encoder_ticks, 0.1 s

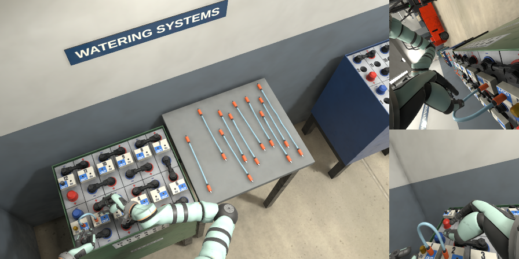R joints 34 60 -27 132 46 -61 127, 499 -134 1007, 31 80 -51, 94 -34 3, 5, tips 13 26 104, 13 52 105, 5 36 60. L joints 42 28 -35 120 70 -59 -63, 467 -46 985, 80 -45 -39, 50 87 1, 5, tips 12 -27 104, 13 -52 105, 5 -36 62. Torso joints 229. Base. Camera 24 -163 2394, 34 -29 -90, -61 -79 2
2432,2727,1739,3546,2570,1358,3497,5,13,26,104,13,52,105,5,36,60,2528,2369,1654,3415,2840,1381,1328,5,12,-27,104,13,-52,105,5,-36,62,229,0,0,2048

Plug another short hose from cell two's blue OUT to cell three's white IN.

2517,2830,1740,3542,2687,1387,3420,5,13,27,105,13,52,105,5,36,62,2639,2379,1640,3423,2951,1258,1465,5,13,-26,104,13,-52,105,5,-36,62,229,0,0,2048
